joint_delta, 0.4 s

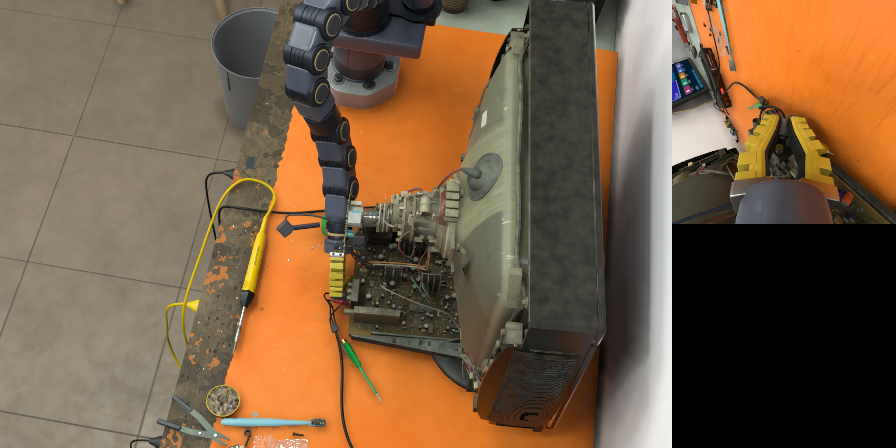R joints -12 21 20 30 164 17 68, 493 45 38, 75 11 -65, -65 -2 -76, 3. Camera 1390 167 1752, -51 -7 -86, -18 98 2

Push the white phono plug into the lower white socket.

R512500502500473496501497
